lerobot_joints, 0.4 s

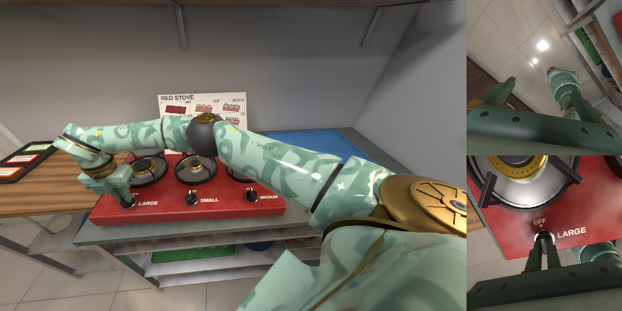R joints 95 -3 -95 50 -120 102 59, 571 15 105, 0 0 -100, -61 -80 0, 11. L joints 158 73 -130 122 155 -122 86, 357 354 284, 0 0 -100, 0 -100 0, 110. Torso joints 331. Base. Head -41 40. Camera 133 -55 517, 58 -50 -64, -65 -76 0
{"right_j1.pos": 95.5, "right_j2.pos": -2.8, "right_j3.pos": -95.3, "right_j4.pos": 50.3, "right_j5.pos": -119.7, "right_j6.pos": 102.2, "right_j7.pos": 58.6, "right_grip.pos": 10, "left_j1.pos": 158.2, "left_j2.pos": 73.1, "left_j3.pos": -130.1, "left_j4.pos": 121.9, "left_j5.pos": 155.0, "left_j6.pos": -121.6, "left_j7.pos": 86.4, "left_grip.pos": 100, "t1.pos": 330.9, "forward.pos": 0.0, "left.pos": 0.0, "turn_left.pos": 0.0, "pan.pos": -40.6, "tilt.pos": 39.9}

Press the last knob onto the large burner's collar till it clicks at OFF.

{"right_j1.pos": 95.5, "right_j2.pos": -2.8, "right_j3.pos": -95.3, "right_j4.pos": 50.3, "right_j5.pos": -119.7, "right_j6.pos": 102.1, "right_j7.pos": 58.6, "right_grip.pos": 40, "left_j1.pos": 158.2, "left_j2.pos": 73.1, "left_j3.pos": -130.1, "left_j4.pos": 121.9, "left_j5.pos": 155.0, "left_j6.pos": -121.6, "left_j7.pos": 86.5, "left_grip.pos": 100, "t1.pos": 330.9, "forward.pos": 0.1, "left.pos": 0.1, "turn_left.pos": 0.0, "pan.pos": -40.6, "tilt.pos": 39.9}
